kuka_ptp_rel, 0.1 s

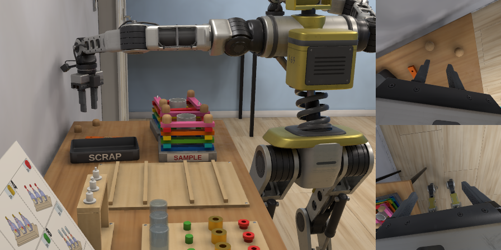R joints 104 20 -86 98 -76 97 -101, 402 -31 243, 0 0 -100, 0 -100 0, 110. L joints 37 90 -49 65 96 -80 20, 314 661 78, 0 -1 -100, 72 -69 0, 42. Torso joints 376. Base. Camera -1422 656 509, 94 -19 -28, -19 -98 1

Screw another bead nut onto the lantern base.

L: PTP_REL {A1 0.64, A2 -2.06, A3 0.52, A4 -4.26, A5 -1.53, A6 -0.35, A7 0.53}
